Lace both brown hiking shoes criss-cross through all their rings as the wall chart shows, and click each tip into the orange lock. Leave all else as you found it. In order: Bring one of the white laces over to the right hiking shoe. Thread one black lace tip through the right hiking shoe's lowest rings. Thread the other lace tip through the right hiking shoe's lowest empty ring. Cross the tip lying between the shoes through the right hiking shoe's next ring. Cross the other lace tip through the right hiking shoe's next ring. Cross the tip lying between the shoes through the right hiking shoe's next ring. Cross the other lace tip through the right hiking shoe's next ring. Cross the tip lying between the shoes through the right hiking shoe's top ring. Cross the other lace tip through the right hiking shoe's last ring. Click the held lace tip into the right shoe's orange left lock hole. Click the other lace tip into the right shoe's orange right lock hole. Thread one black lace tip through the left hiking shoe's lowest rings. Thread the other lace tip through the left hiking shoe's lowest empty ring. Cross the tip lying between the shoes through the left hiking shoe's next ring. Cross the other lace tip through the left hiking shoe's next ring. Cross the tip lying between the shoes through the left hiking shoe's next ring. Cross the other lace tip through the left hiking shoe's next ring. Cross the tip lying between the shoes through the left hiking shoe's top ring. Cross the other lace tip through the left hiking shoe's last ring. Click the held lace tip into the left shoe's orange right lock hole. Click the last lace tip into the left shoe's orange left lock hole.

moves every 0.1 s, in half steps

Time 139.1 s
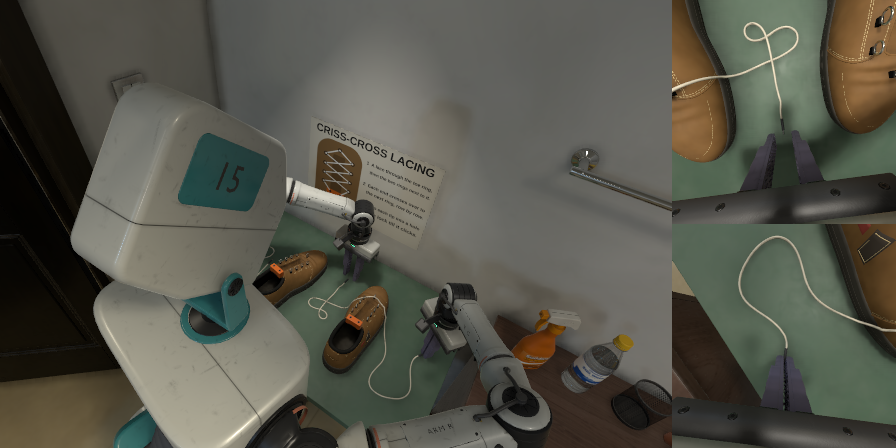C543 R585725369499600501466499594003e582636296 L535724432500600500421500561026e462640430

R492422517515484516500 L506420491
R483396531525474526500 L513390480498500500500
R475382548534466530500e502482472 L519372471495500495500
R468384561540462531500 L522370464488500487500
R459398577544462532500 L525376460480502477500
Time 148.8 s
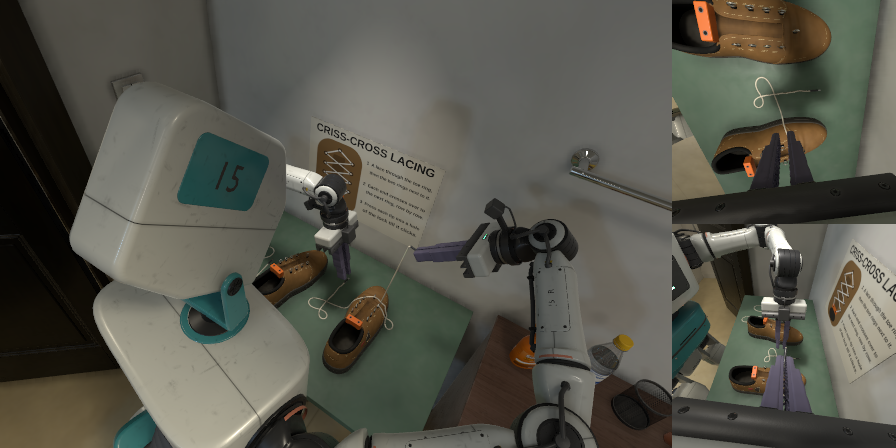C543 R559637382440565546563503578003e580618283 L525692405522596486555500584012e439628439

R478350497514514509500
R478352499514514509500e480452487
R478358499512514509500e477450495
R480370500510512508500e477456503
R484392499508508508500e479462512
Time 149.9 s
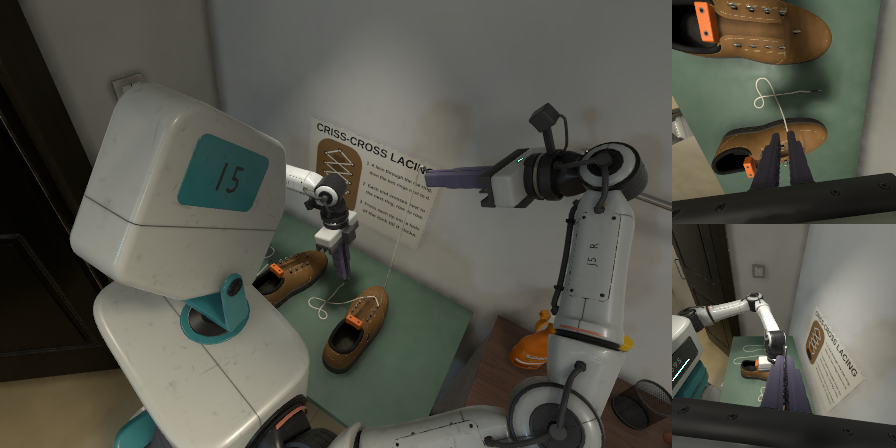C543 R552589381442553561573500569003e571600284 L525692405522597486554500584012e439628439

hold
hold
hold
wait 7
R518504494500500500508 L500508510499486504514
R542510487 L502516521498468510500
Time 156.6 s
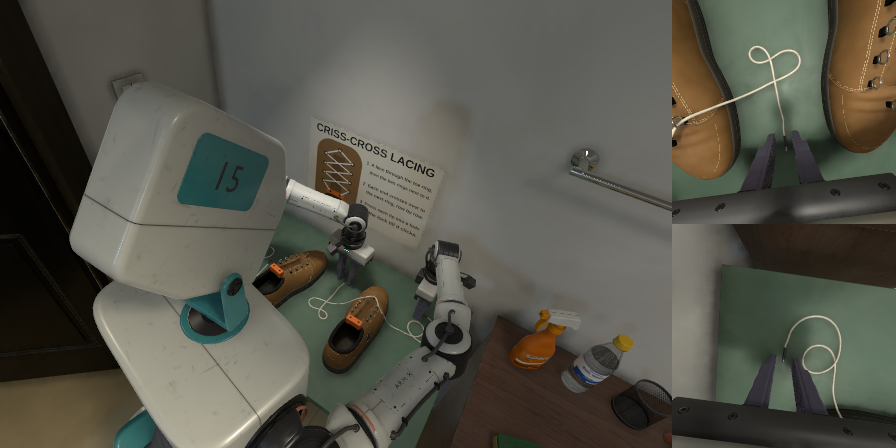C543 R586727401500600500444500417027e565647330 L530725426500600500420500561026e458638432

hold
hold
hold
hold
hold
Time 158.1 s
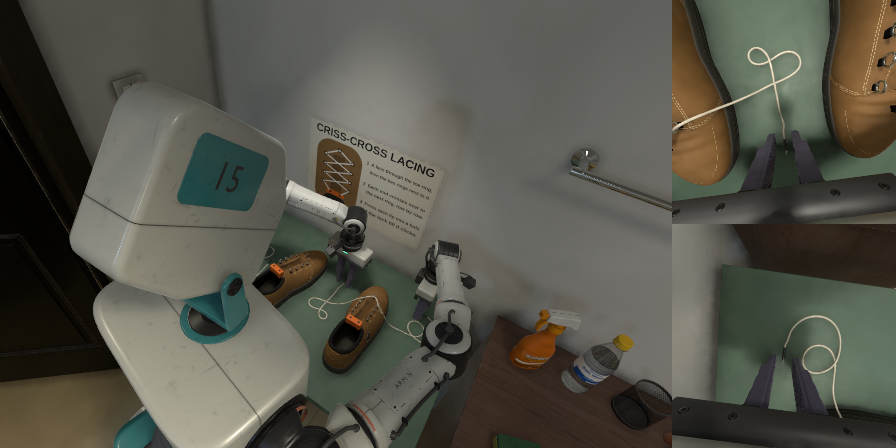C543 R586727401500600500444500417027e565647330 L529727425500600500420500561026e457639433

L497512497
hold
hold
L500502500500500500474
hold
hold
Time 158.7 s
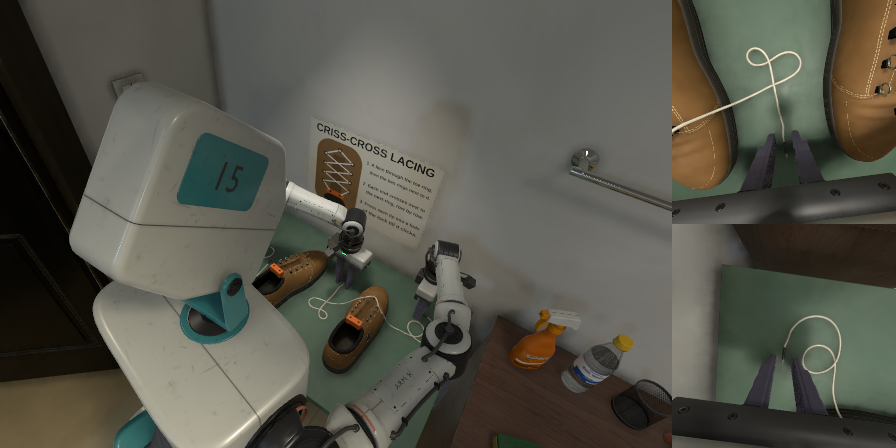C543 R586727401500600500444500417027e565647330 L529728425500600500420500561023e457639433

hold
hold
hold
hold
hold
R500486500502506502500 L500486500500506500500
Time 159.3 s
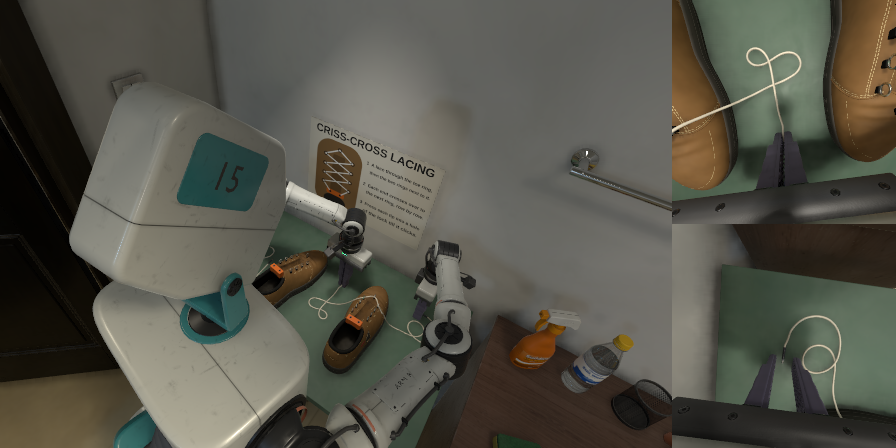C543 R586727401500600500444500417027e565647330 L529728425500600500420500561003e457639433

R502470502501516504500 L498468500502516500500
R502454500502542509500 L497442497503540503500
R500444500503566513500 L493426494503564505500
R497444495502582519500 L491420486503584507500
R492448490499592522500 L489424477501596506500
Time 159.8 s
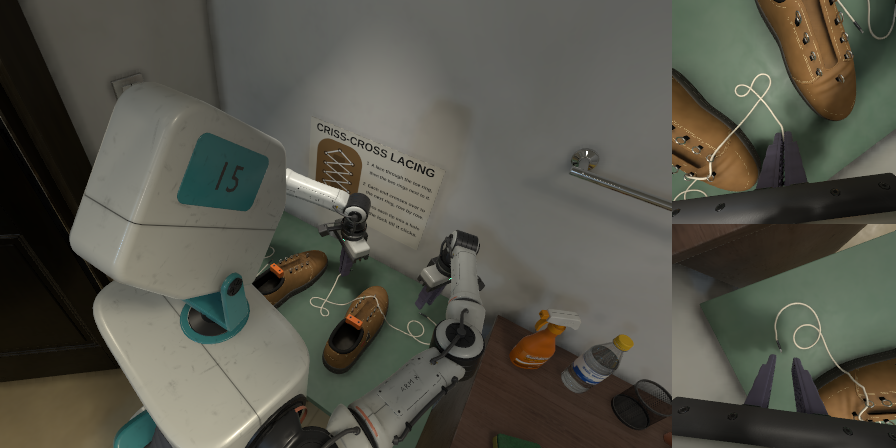C543 R586713401489599505409492460027e568642327 L527710423498600503466496594003e456631433

R489452485496596526500 L491434465500600508500
R488454481494596527500 L495446456502600511500e511468486
R488456479490594528500 L505464448502602511500e531478478
R486456479487594530500 L519478443499600512500e543490473
R484456478483594533500 L538492441499586512500
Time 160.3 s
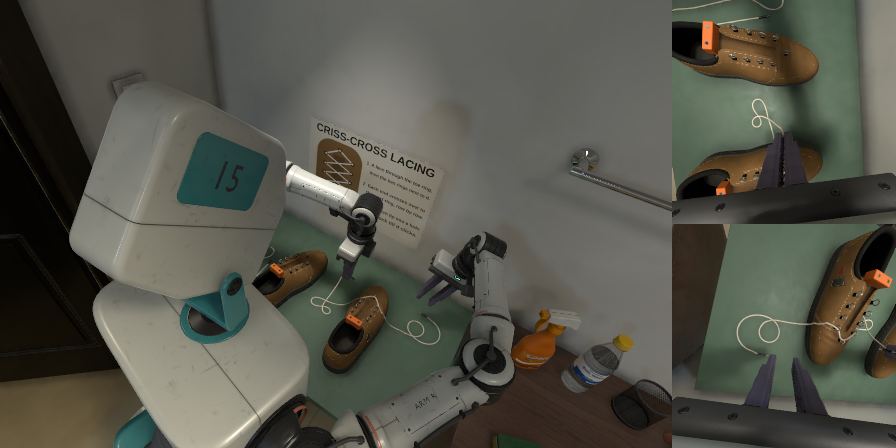C543 R582700395472595515418468547027e575637316 L529698409493599508557497582003e461625428

R485458474480592535500 L552502442501570513500
R482462471475588538500 L551508446507544514500
R478464471473588539500e517488452 L544508450512520513500
R470474467469586540500e516488446 L533504462512506509500
R464484459466584542500 L520502476511502506500
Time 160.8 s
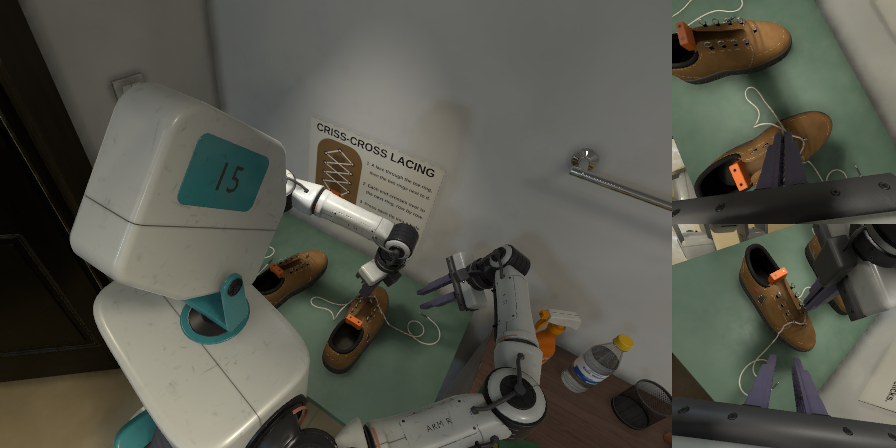C543 R575691387455586524495471596027e580634302 L541700396485597519578500563003e480627411

R458490458464582543500 L511502488505500503500
R456496458462578543488
R456504466463568539500
R456512476468554534500
R461528491481532522500
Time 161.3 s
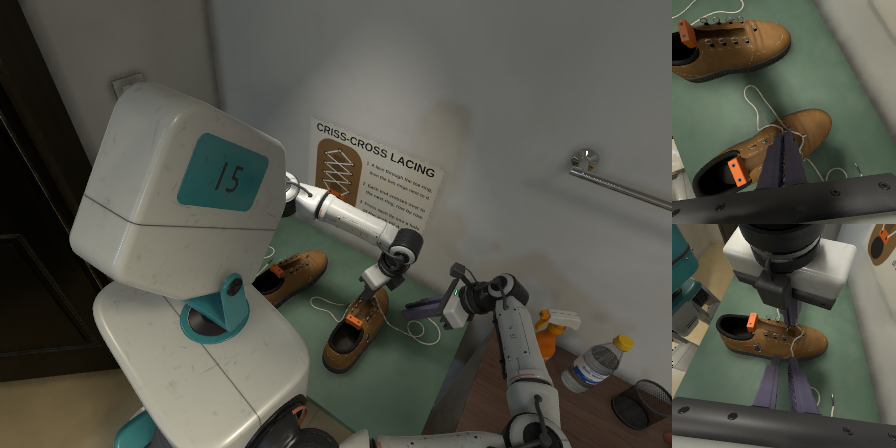C543 R564692378444577530558511581015e583635285 L541700395484597520578500563003e482627408

R470540506492514510500
R479536510
R486524507
R493510505
hold
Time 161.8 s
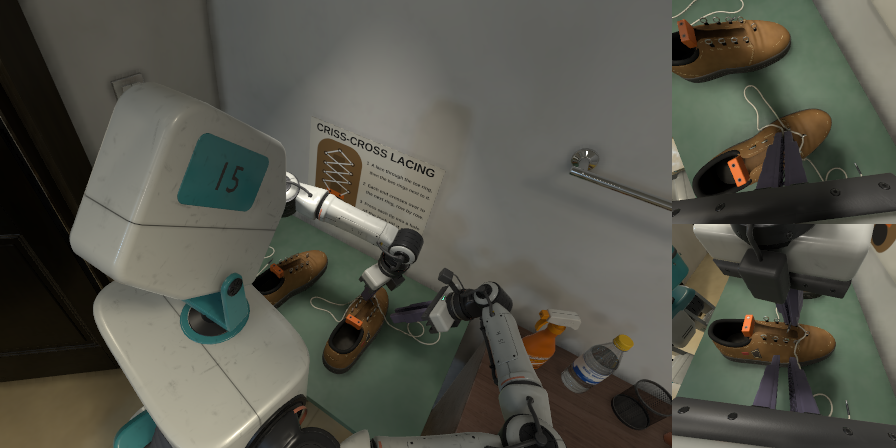C543 R559699380442576531560514579015e583639286 L541700395484597520578500563003e482627408

hold
hold
L500506498502500502500
L503512497503500503500
R500504500 L503516495
R495506503 L504516493498496498500
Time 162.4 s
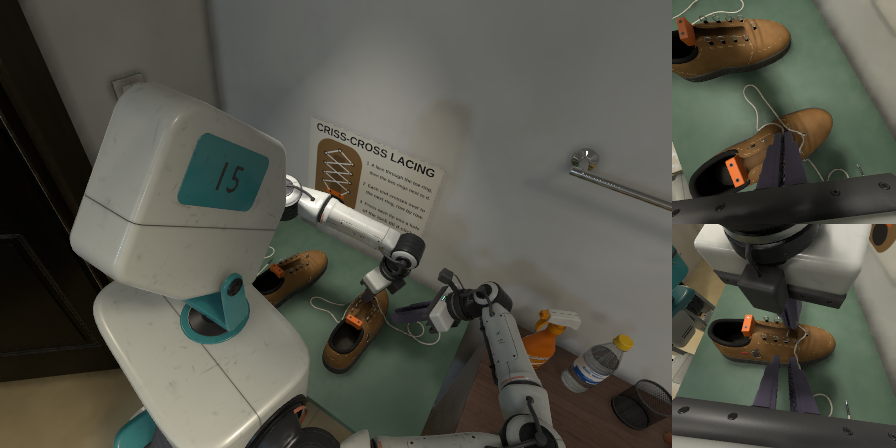C543 R559699380443576531560514579015e583639286 L542702395482596522578500563003e484628407

R488512508 L506514489492490492500
R484518509 L507512487487486487500
R482520508 L506508489483484484500
R481520510 L506506489483480482500
R481518512 L507506487483478482500
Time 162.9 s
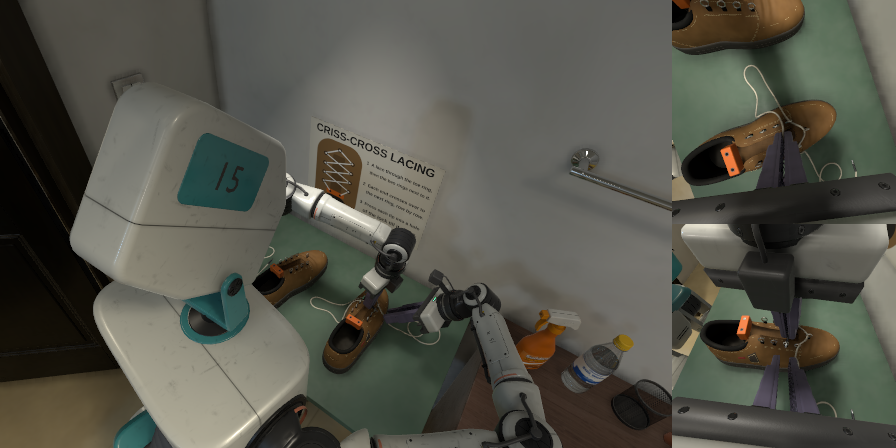C543 R556703382443576531560514579015e583641288 L543705392491599510570499572003e479630414

R481516510 L506506489485482484500
R483512511 L504502493490488490500
R485508511
R488504510
R490504506 L502502500
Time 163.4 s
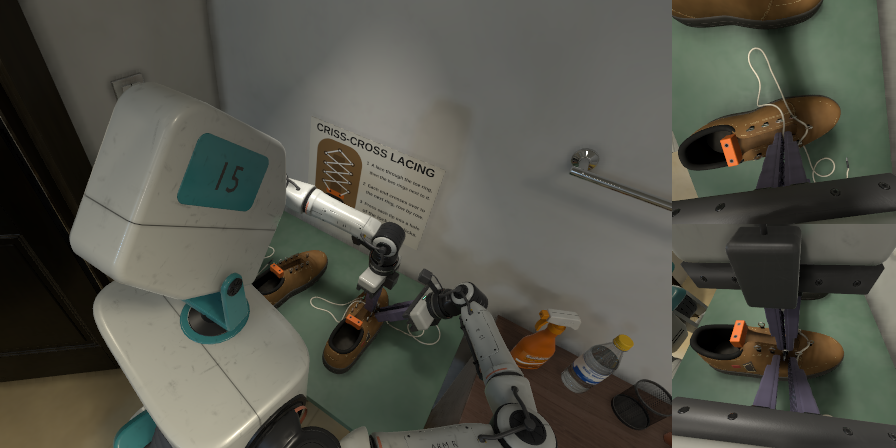C543 R551707385443576531560514579015e583642291 L544706390500600500561500579003e475631418

R495502503
hold
R500500502500500500486
hold
R500500500
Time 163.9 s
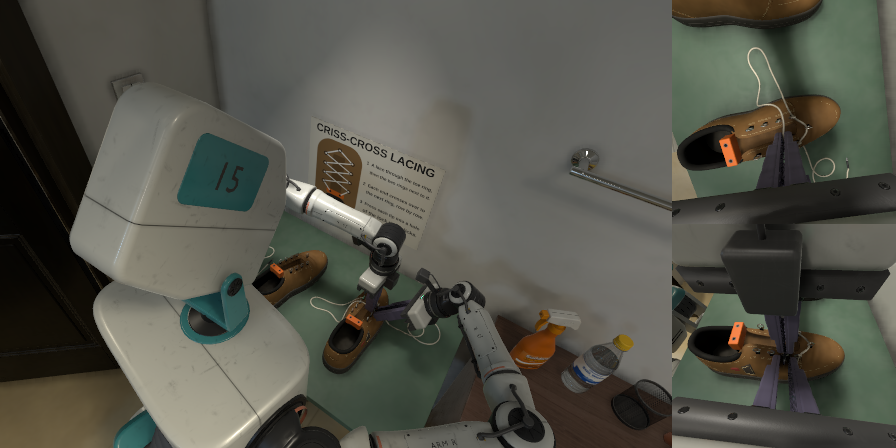C543 R550707386443576530560514579015e583642292 L545706390500600501561500579003e475631418

hold
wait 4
L500500500500500500510
L500500500500500500505
R502500498
R507500495 L498500500
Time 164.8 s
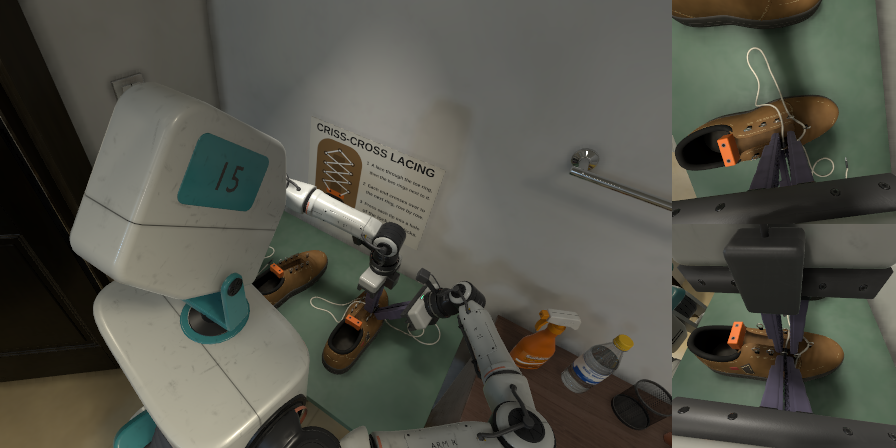C543 R550707386442576530560514579004e583642292 L545706390500600501561499579013e475631418

R517500487
R527500479
R535496471 L500496502500500500505
R540492468 L498490502
R537474469 L490480506498500500500
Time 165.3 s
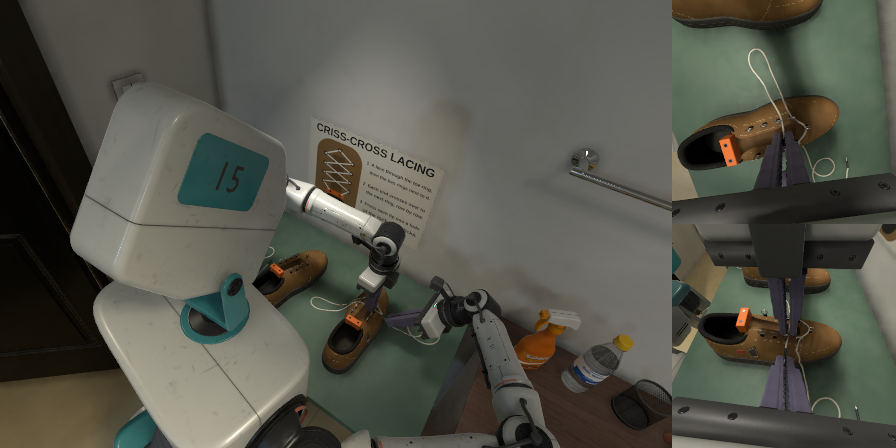C543 R557707380443576531560514579004e584642286 L544706390500600501561499579006e475631418

R532446476500500500500 L482470515497498495500
R518412485504502501500e499460475 L466462525492496490500
R499384494507506504500 L447460537487494485500
R488366499511508505500 L438460548486494481500e388488570
R481358502513508507500 L436462547486494481500
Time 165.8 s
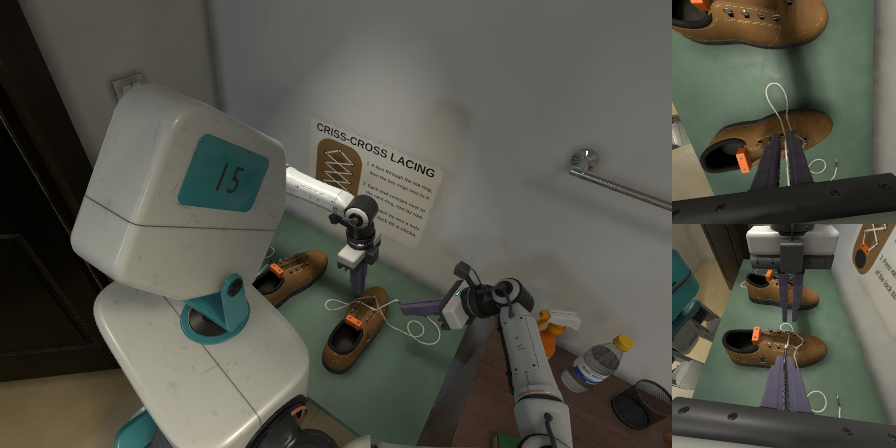C543 R561680376443573538563510577004e583632277 L533695398512599493558499582011e456627432

R477354503515508507500 L446470539487494483500
R476352505517508508500 L465480527490496490500
R476350505516508510500 L483490513495498497500
R478352505516508510500 L493498503498500500500
R478352505516508510500
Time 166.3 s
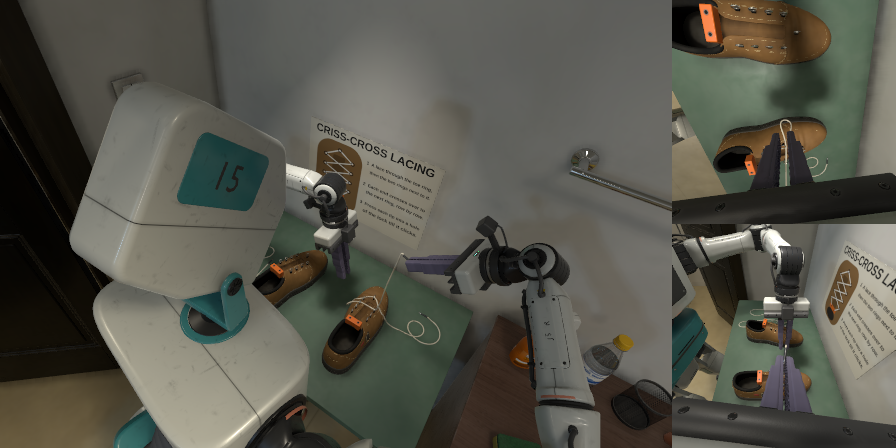C543 R555639377442562553569503572004e581622272 L525690405522597486555500584011e439628439

R476358505517508508500
R478370505515506507500
R483392504509504506500e485458511
R489422504505502503500
R493454503
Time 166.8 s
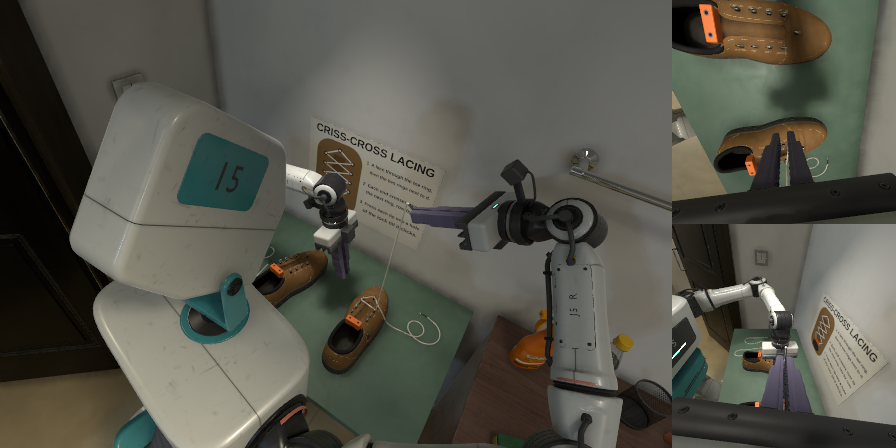C543 R550607378442553561573500569004e577612274 L525691405522597486555500584011e439628439

R498478502
hold
hold
hold
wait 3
R513506487500502500508 L502498502496486501503
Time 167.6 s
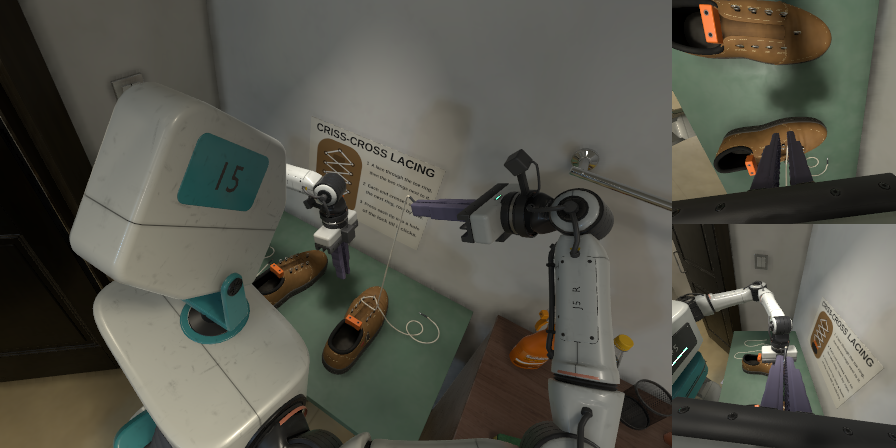C543 R549604378442553562573500569004e577610275 L525690405522597486555500584011e439628439

R531514470 L502498502489470504500
R555524446 L503498505478446505500
R573534430500498498500 L503498507470426508500
R570546433503492488500 L501498506465416511500e476500505
R556558449506482475500 L501498506464412515500
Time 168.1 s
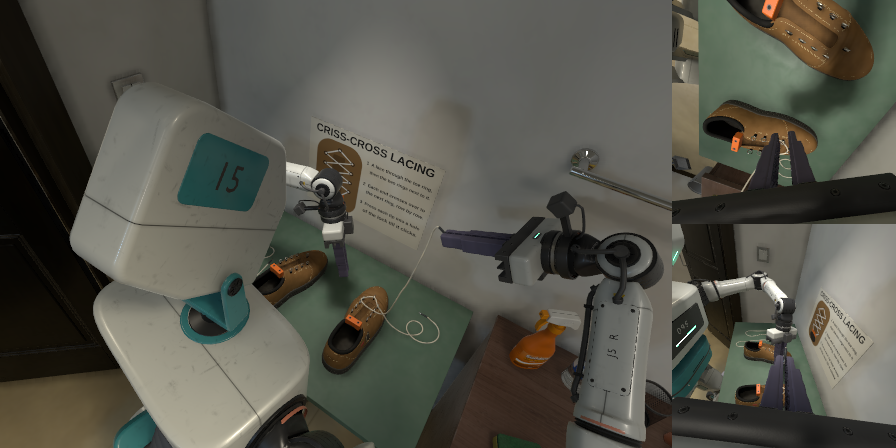C543 R564612364443554562571496570004e578618265 L525690406525594478502523597014e435629440

R531572480512468455500 L498498508461410518500
R506584510515456440500 L496500507459410520500
R492588525517448432500 L494502507458412522500
R488588528517440432500 L493502505458414524500
R486588528514436436500e504498536 L494502501456416525500
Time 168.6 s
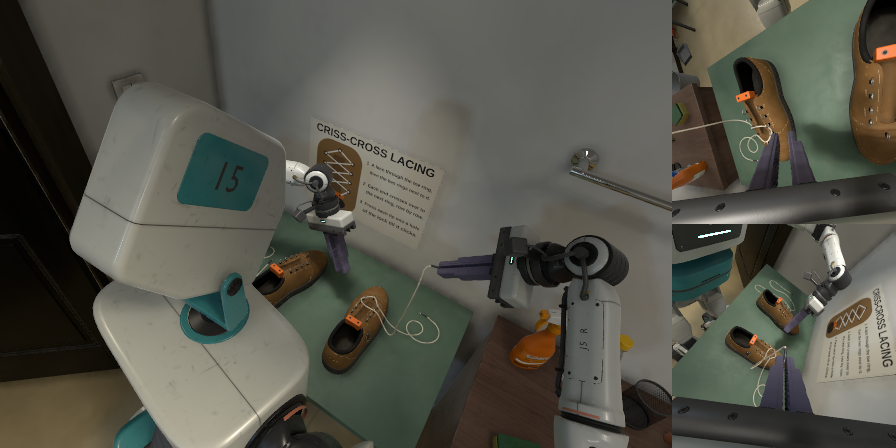C543 R567632364452572550530460586004e580621269 L524690408531589467432545558014e428631441

R485588530511432439500 L492502500455418529500
R484586525508428442500 L492502500454418531500e477496501
R486590517506426446500 L492500498454418533500
R495592497505424450500 L491500494451422536500
R503594478502420453500 L492500492451424536500
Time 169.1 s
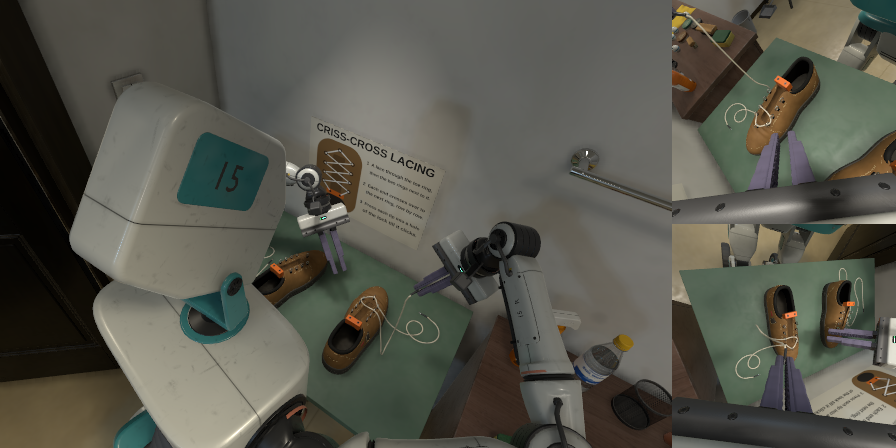C543 R563660370473592528440461570004e581623280 L522690407537581455409522464014e422631441

R516594463499416459500 L493498492451424538500
R526596455498412465500 L494496490453430539500
R539598451495412468500e506532483 L495498493460446532500
R551600454494412472500e504528482 L497498495473462523500
R556596469493414476500e504528493 L498500498485480513500
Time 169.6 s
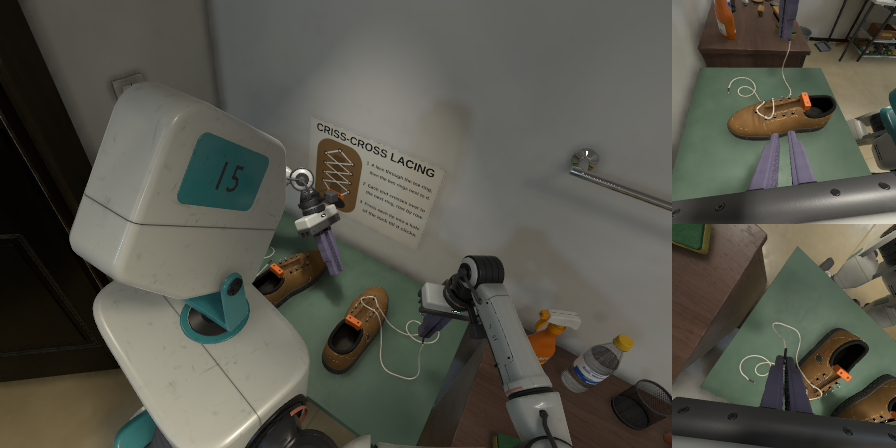C543 R571684359489599511401488507004e583631277 L521690405541574447442477422014e418631441

R554592487492416480500
R548588513493422486500
R540584533496428491500
R527582547497432493500
R512578556499438494500
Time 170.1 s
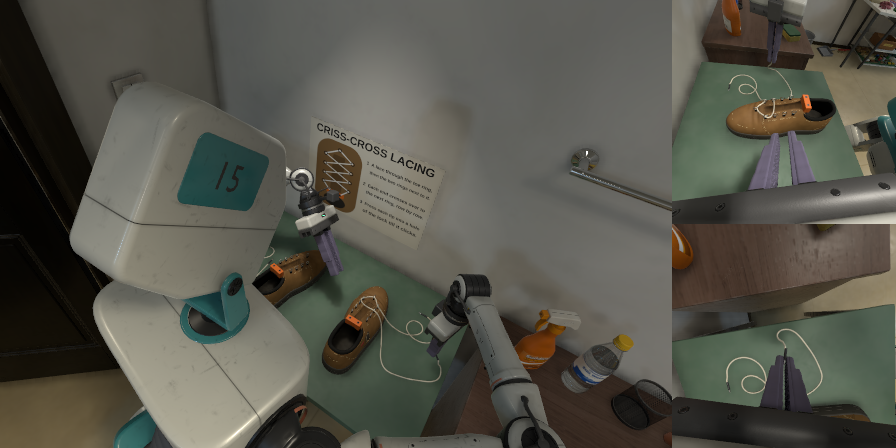C543 R584711362498600500426499433004e583640287 L521690405541573446447471420014e418631441

R495570552501456496500
R480558545500472498500
R470542536
R463528529
R462516524502500500500
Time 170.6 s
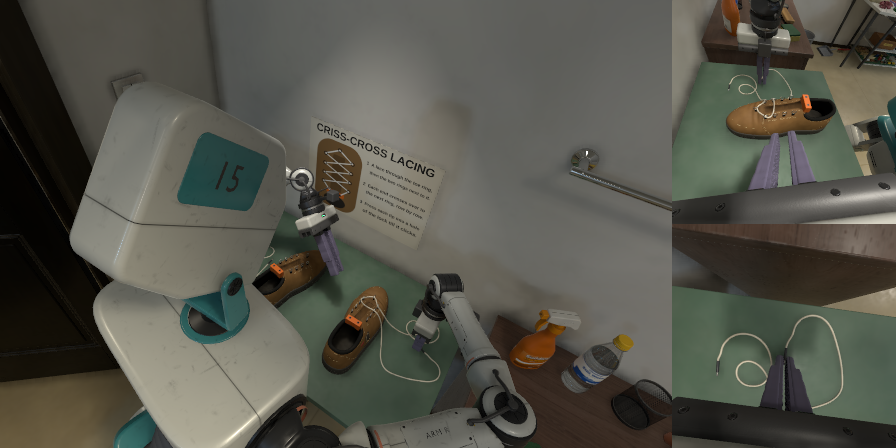C543 R580725373500600499444499417005e581647300 L521690405541574446447471420014e418631441

R464510523502500500508
R475504519502500500500
R483502513500500500521
hold
hold
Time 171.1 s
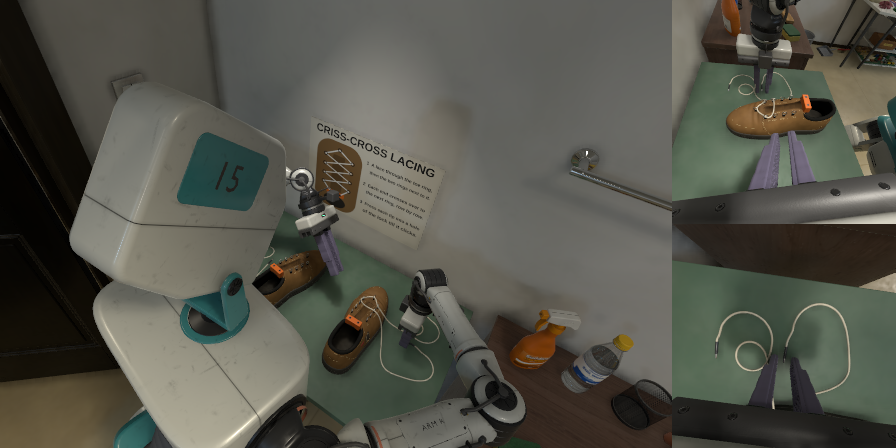C543 R572727378501600500444500417026e580648304 L520690405541573446447471420014e418631441

hold
R500498500
R503488503
R510476510
R530470529
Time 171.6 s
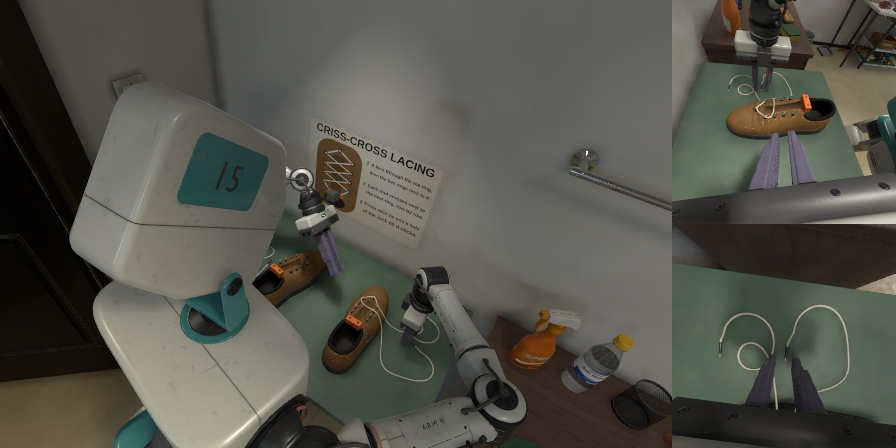C543 R573725379500600500444500417026e580647305 L521690405541573446447471420014e418631441

R551472548
R564482561
R571492569
R559506558
R542518540
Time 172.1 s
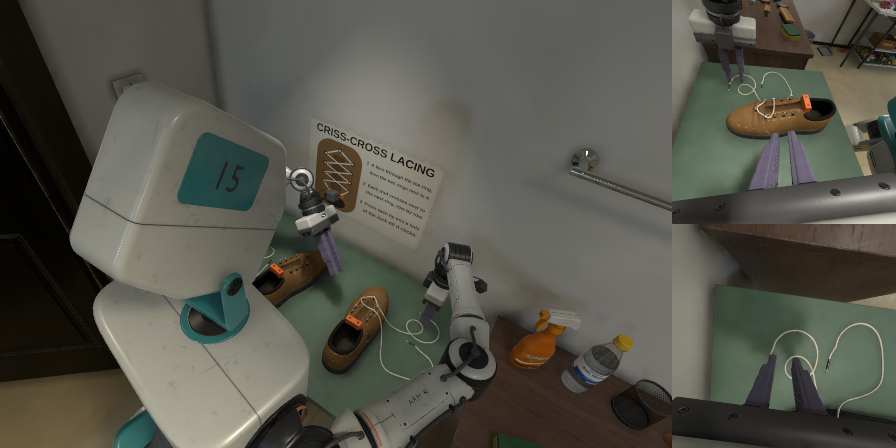C543 R589721394499600499444499417026e571646322 L520690405541574446447471420014e418631441

R524522522
R508520508
R502512500
hold
hold
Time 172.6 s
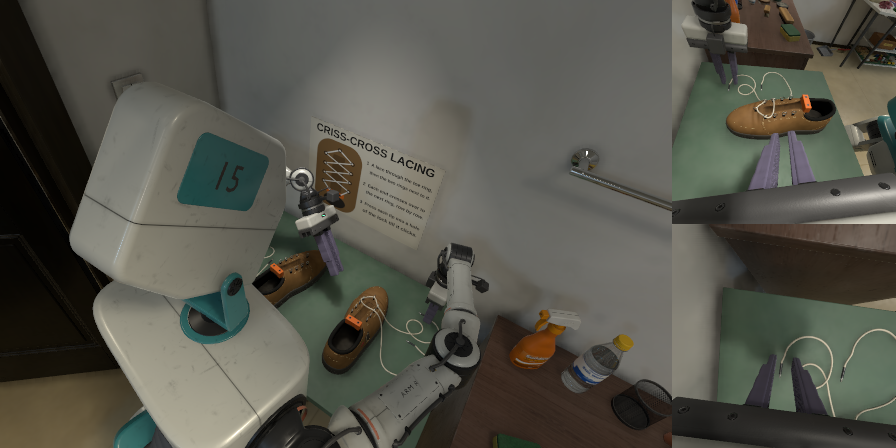C543 R592725397500600500444500417026e568649326 L521690405541573446447471420014e418631441

hold
hold
hold
hold
hold
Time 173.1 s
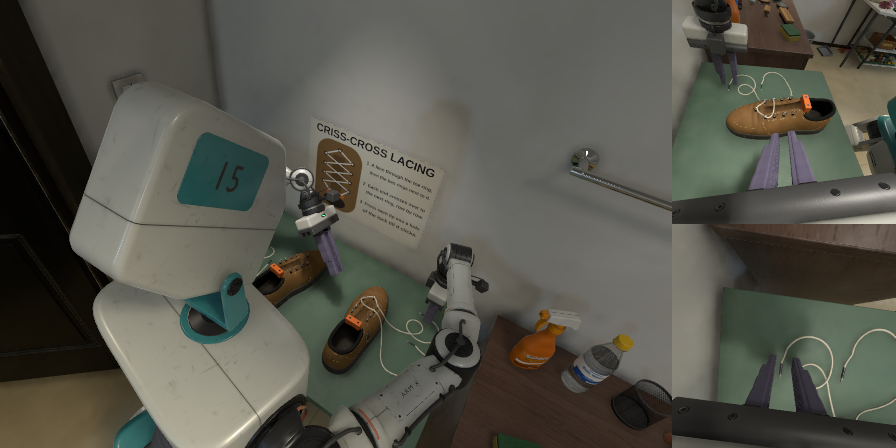C543 R592725397500600500444500417026e568649326 L520690405541573446447471420014e418631441

hold
hold
R502508502500498500500
R503514505
R501516504
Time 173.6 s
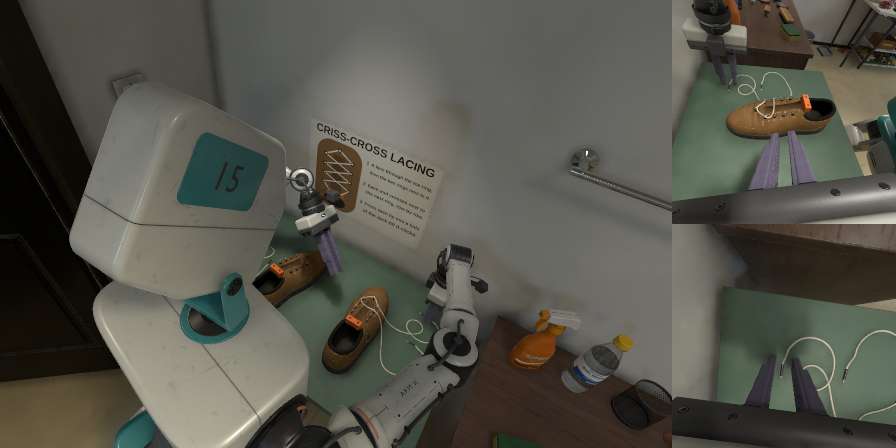C543 R593726397500600500445500417026e567649327 L520690405541573446447471420014e418631441

R502512502
hold
hold
R500502500500498500475 L500500500
hold
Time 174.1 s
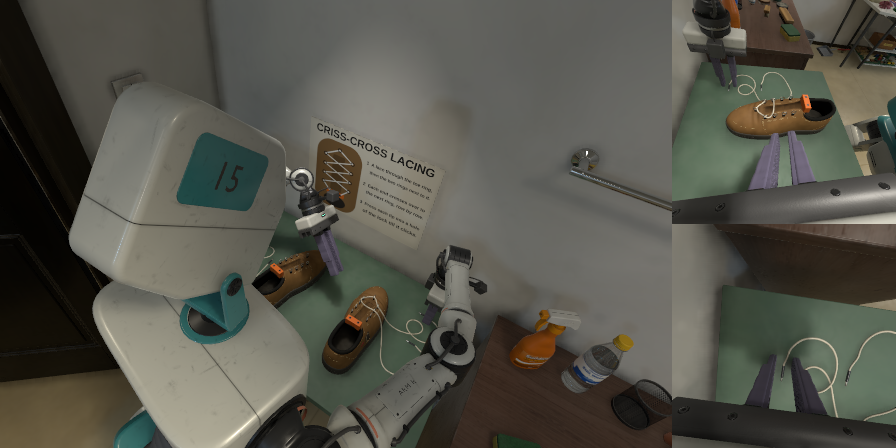C543 R593728397500600500445500416026e567650328 L520690405541573446447471420014e418631441

hold
hold
hold
hold
hold
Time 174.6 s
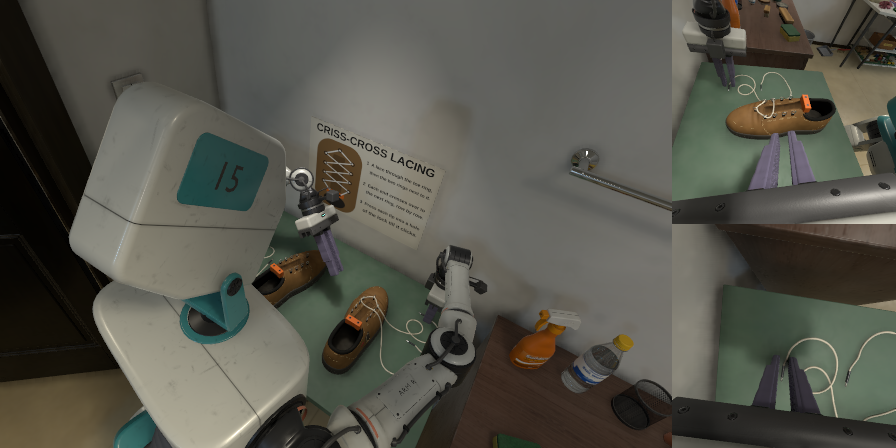C543 R593728397500600500446500416005e567650328 L520690405541573446447471420014e418631441

hold
hold
hold
R500486500 L505508497
R498468498500498500500 L510518494
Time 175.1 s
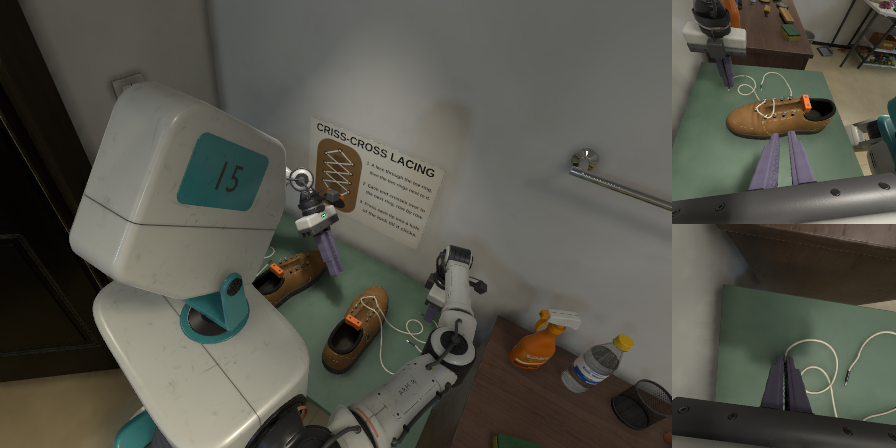C543 R593727397500600500446500416004e567650328 L521690405541573446447471420014e418631441

R491438494500494498500 L515530489
R478418487499490496500 L521538486
R462412479497484495500 L519534488
R445418472495482495500e520448463 L512524490
R430434462495480495500e519450459 L507514495
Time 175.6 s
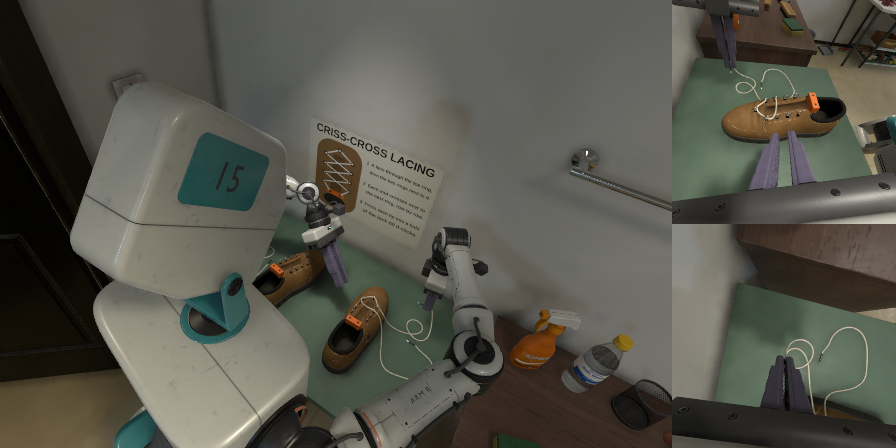C543 R585706393505600499456502410004e573638319 L525699402541573446447471420014e424634442

R419452460495480495500e514462466
R410470472495482495500e505480489 Le502494498
R404486489495482495500e494490511
R408498507493486492500e480492535
R417504517494492490500e468490552
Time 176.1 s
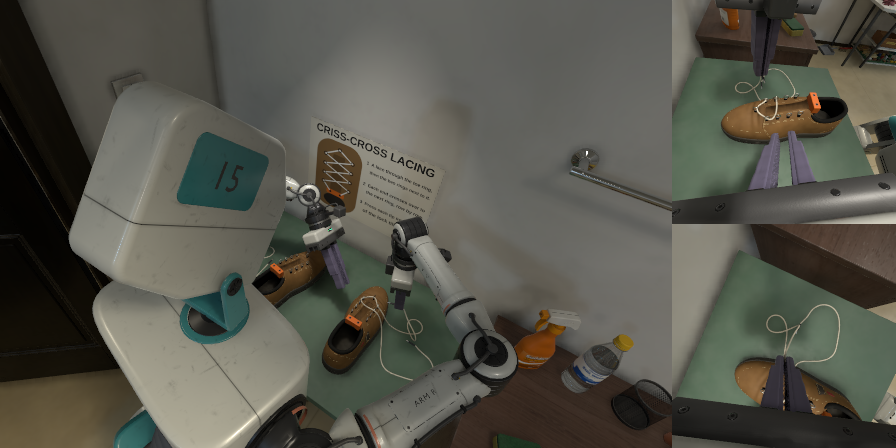C543 R561699388513599497472501404004e573632318 L526699401541574446447471420014e424634442

R433506518495496487500
R448506513495498485500
R465504509497500487500
R478502507498500491500
hold
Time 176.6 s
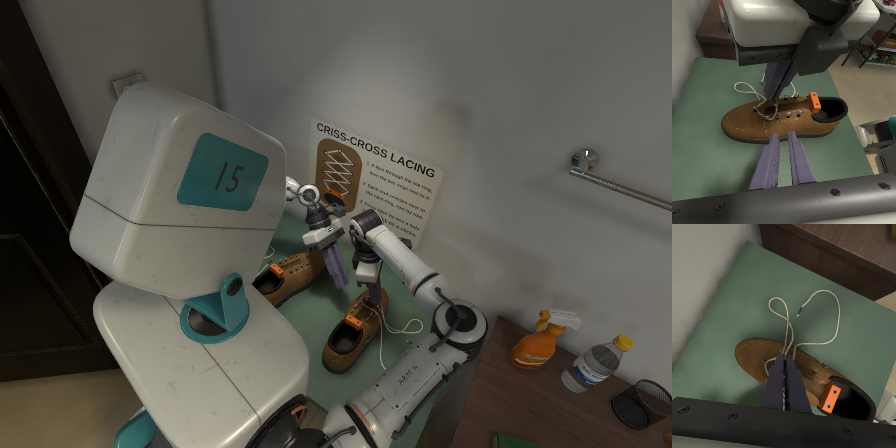C543 R548700391525597493473500404004e565629329 L526699402541573446447471420014e424634442

hold
hold
hold
R496506499500500498500
R494514499499500496500
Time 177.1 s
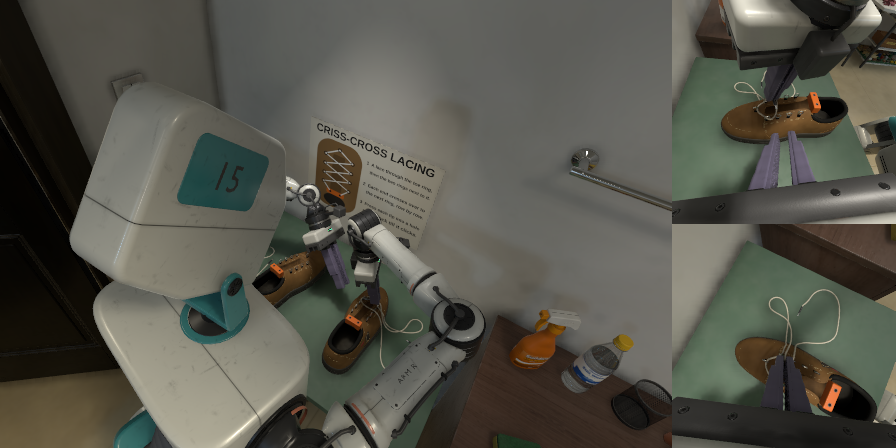C543 R547700391525596493473500404004e565630330 L526699402541573446447471420014e424634442

R492518500498502498500 L502502498
R492516500502504502500 L505506497
R490514500504510511500 L510512492
R488510499506518518500 L517518489
R486508499510524521500 L519520488
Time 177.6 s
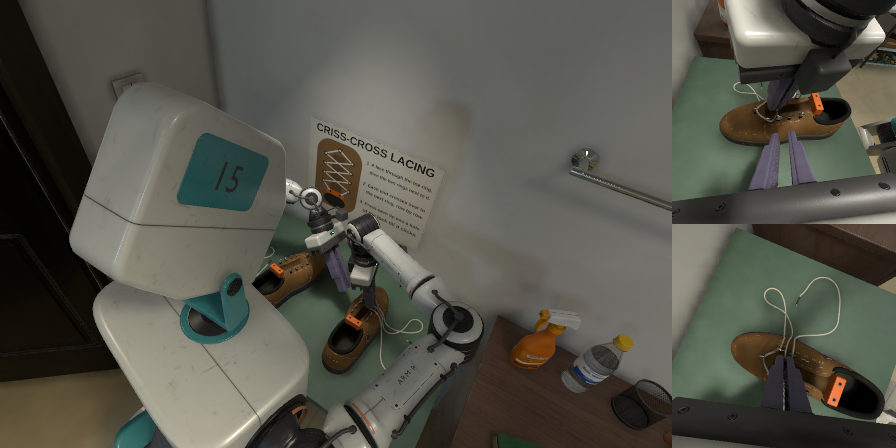C543 R544704391519598493465500406004e566633329 L528702400541573446447471420014e427635442

R484508500511526523500 L518520485
R485506501510526521500 L518518485
R487504501508524518500 L517516487
R493502503505516513500 L517512489
R498502502503506507500 L517508489
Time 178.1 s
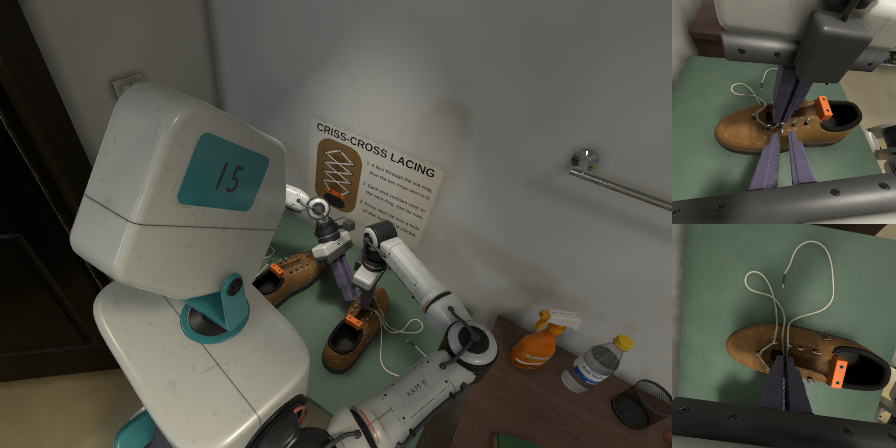C543 R541706392501600500446500416004e571637323 L533706396541574446447471420014e433637441

L512504492
R498500500 L510504494
hold
hold
L500498500500500500485
